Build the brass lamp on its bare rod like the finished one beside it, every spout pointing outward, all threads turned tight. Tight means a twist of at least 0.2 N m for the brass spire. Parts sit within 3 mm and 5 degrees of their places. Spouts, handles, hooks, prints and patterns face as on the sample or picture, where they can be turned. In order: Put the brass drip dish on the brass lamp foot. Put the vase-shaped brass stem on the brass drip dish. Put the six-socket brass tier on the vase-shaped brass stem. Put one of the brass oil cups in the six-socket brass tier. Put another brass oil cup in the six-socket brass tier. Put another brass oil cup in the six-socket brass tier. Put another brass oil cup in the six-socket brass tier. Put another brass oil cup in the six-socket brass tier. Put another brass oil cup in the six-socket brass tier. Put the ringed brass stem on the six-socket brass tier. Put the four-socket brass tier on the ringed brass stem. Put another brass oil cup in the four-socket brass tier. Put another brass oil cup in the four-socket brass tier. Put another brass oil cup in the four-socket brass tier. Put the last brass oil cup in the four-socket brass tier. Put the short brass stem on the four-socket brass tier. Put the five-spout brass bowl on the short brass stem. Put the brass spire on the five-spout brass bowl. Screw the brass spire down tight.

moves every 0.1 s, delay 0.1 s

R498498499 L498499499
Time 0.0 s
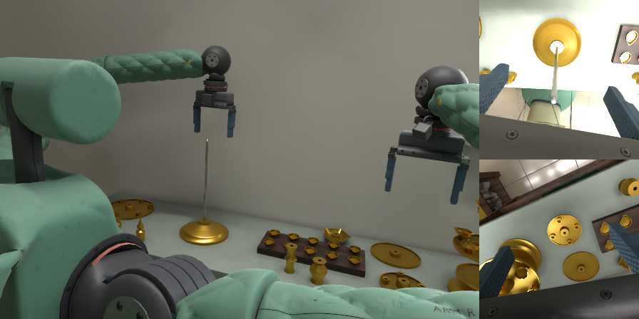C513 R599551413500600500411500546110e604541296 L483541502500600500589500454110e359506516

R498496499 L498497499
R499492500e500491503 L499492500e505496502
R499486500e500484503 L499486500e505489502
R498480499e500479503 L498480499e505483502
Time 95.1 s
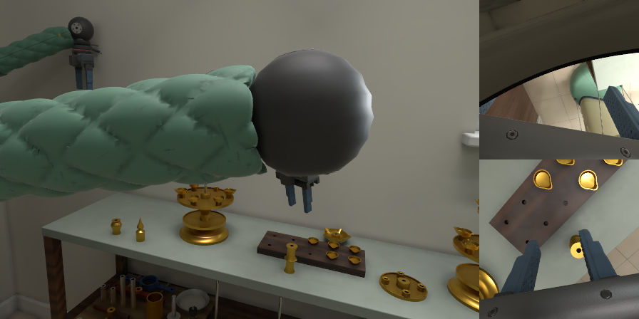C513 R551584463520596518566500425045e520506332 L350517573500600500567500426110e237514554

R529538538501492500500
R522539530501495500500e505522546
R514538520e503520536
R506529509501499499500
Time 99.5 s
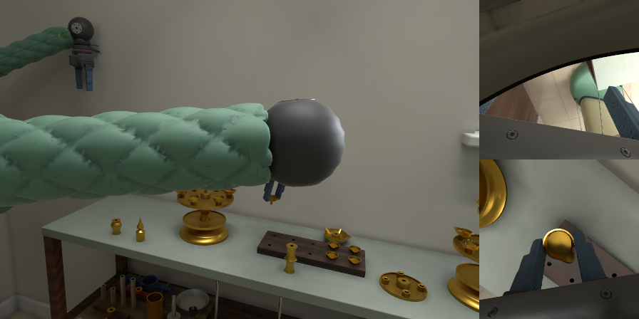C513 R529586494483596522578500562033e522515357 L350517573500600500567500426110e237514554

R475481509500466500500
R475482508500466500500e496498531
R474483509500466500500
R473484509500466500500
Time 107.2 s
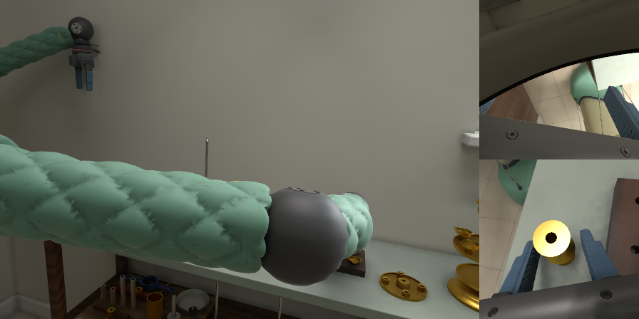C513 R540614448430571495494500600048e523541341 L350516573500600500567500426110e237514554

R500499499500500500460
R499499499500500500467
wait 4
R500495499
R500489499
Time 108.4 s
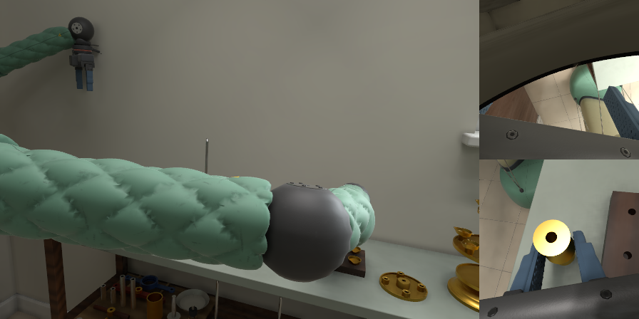C513 R539603449430571496494500600033e523536339 L350516573500600500567500426110e237514554

R464448525500505501500
R462449527500506500500
R462451526500507500500e500484509
R461450526500507501500e500482512
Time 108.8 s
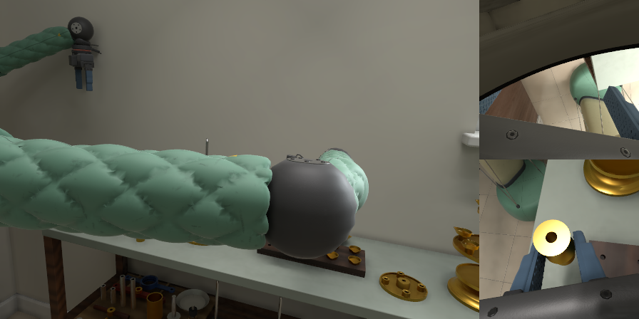C513 R524582460430571501502501600033e523528339 L350517573500600500567500426110e237514554

R462451526501507501500e500483515
R461450527501507501500e499481515
R461450526500507500500
R462451526500507500500
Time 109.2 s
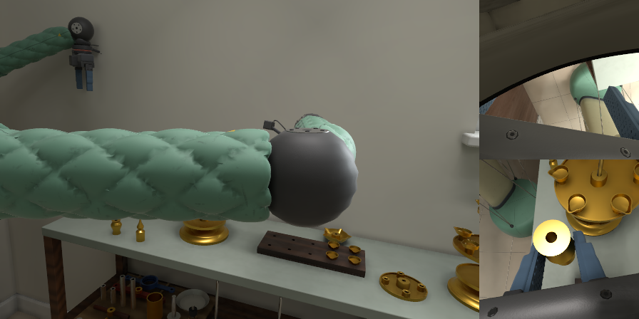C513 R508562472430571508512500599033e523519343 L350517573500600500567500426110e237514554

R462451526501507501500
R462451526501507501500e497478522
R463451526500507500500e496475525
R462453526500506500500e496478528
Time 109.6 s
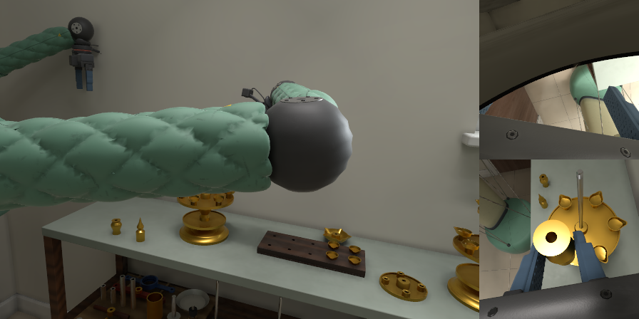C513 R492541485431571516522500597033e522509350 L350516573500600500567500426110e237514554

R464466524500504501500e496485528
R469481520501503501500e496490526
R483499511
R495509502
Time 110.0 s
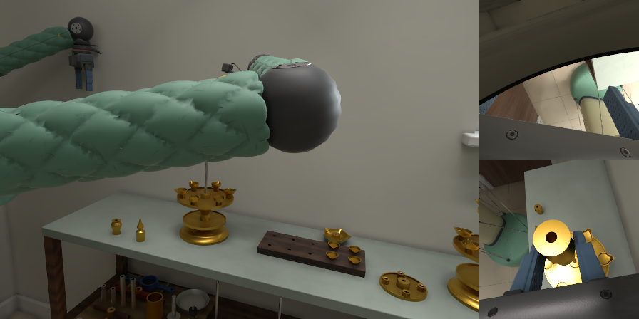C513 R477530495432571519528500596033e520504358 L350517573500600500567500426110e237514554

R501509497
hold
hold
R499498499
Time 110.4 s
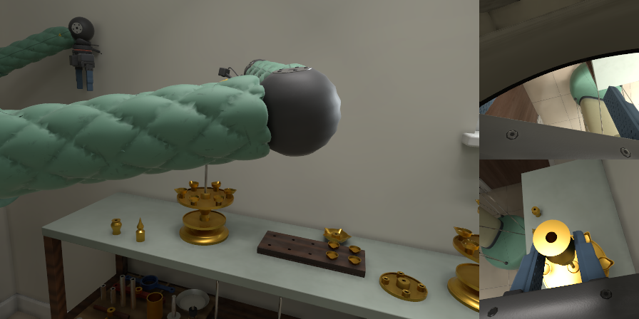C513 R477533495432570520528500596033e521505358 L351516573500600500567500426110e237514554

hold
hold
R501499498
R501501498
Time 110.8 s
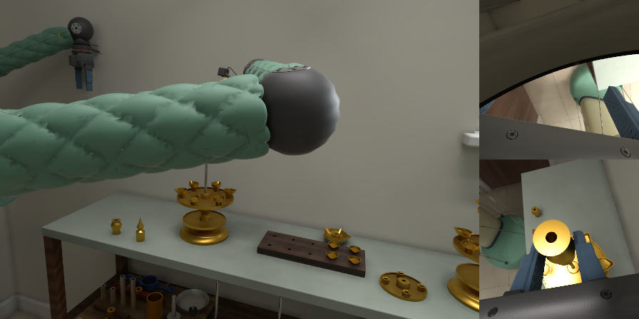C513 R477533495432571520528500596033e521505358 L350517573500600500567500426110e237514554

R500503499
R500504499
R500504498
R500504498
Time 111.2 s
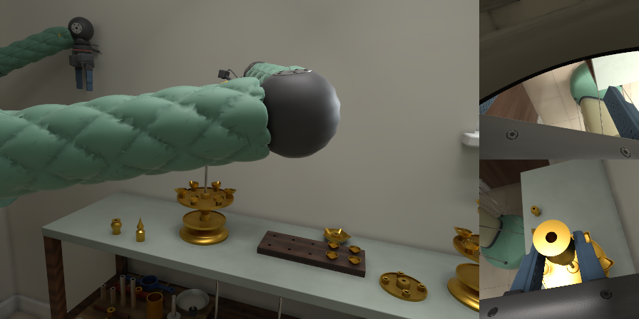C513 R477535495432571520528500596033e521507358 L350517573500600500567500426110e237514554

R500503498
R500501498
hold
hold
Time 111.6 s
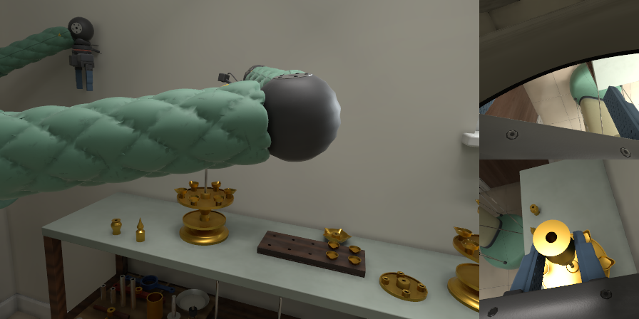C513 R477537495432571520528500596033e521507358 L350517573500600500567500426110e237514554

R500505498
R500514499
R500527499e502514505
R501536498e502516506
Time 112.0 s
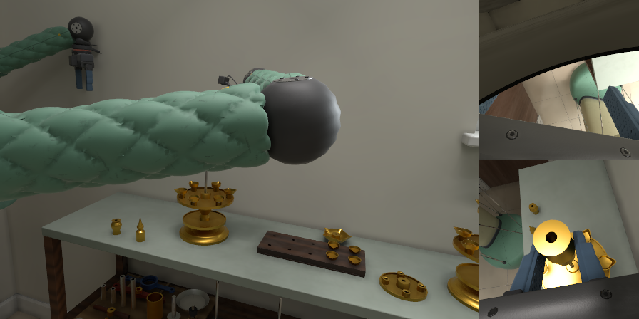C513 R477542496432570520528500596033e522510358 L350517573500600500567500426110e237514554

R501542498e502518507
R500542498
R500542498
R500542498
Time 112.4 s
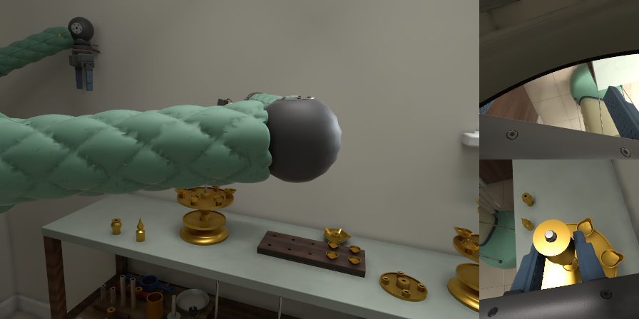C513 R477560495432570520528500596032e523518358 L350517573500600500567500426110e237514554

R500537499e501519507
R500531498e500513509
R499521498e500512507
R499513498e500511506
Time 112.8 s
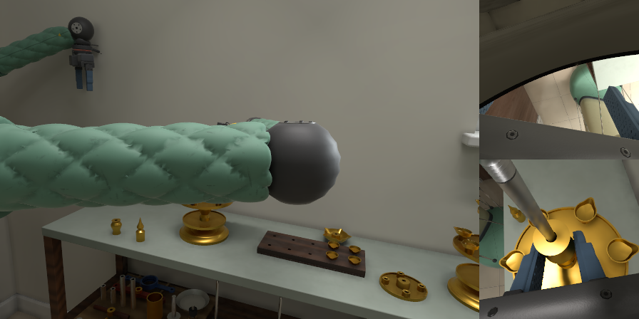C513 R477576495432570520528500596032e523524358 L350517573500600500567500426110e237514554

R500506499
R501503498
hold
hold
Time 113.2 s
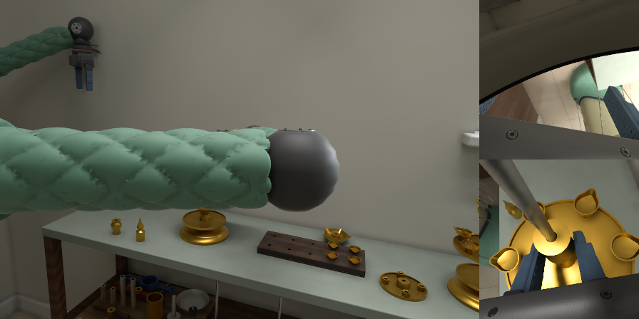C513 R477579495432570520528500596032e523525358 L350516573500600500567500426110e237514554

hold
R500498499
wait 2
R500498498
R500499498500500500513
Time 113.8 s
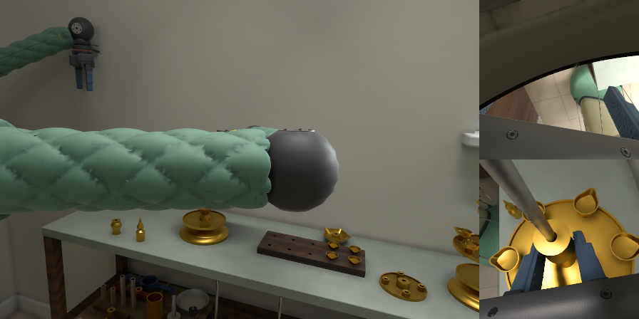C513 R477579495432570520528500596032e523525358 L350517573500600500567500426110e237514554

hold
hold
hold
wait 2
R503495498
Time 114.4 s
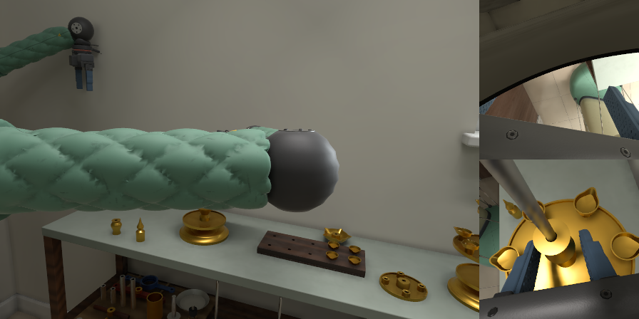C513 R477579495432570520528500596045e523525358 L350517573500600500567500426110e237514554

R510487496
R522479492501501500497
R536472488501502500500
R547474483500506500500e500490483
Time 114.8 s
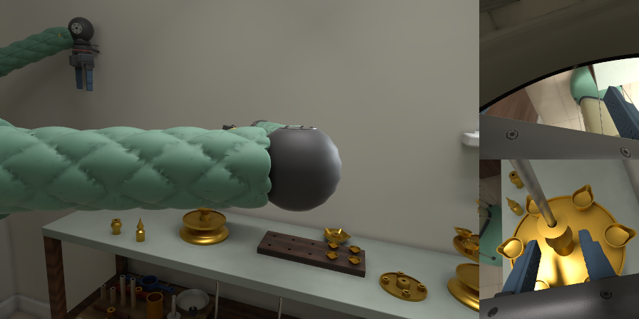C513 R486572493432570521529500596042e523523354 L350517573500600500567500426110e237514554

R554488480499513499500
R556504479499520498500
R556511479499526498500
R557513479499531497500e498500462
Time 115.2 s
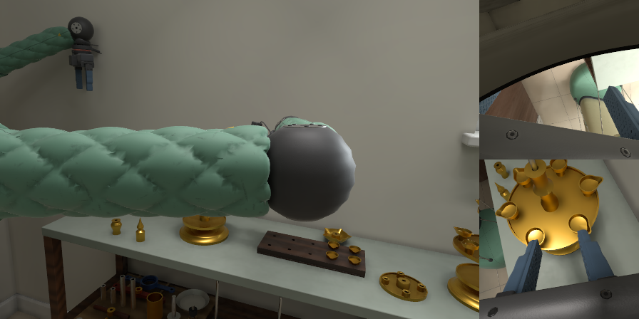C513 R510571484442572537554500584042e523522338 L350516573500600500567500426110e237514554

R556513480498533497500e497497466
R555513480498533498500e496496470
R554514480498532498500e495495473
R556513479497533498500
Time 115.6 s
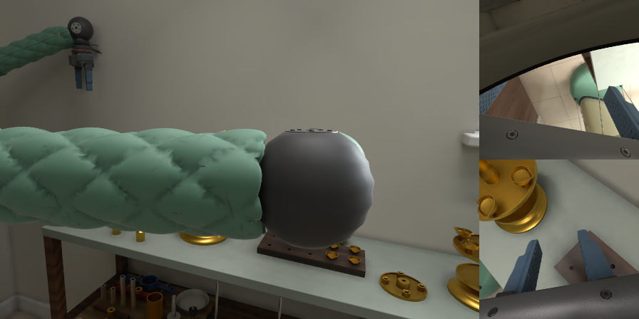C513 R533577475467575557587500549042e520520322 L350517573500600500567500426110e237514554

R555512479497533498500
R555514478497533499500
R556513477497533499500
R556513476497533499500e498487498
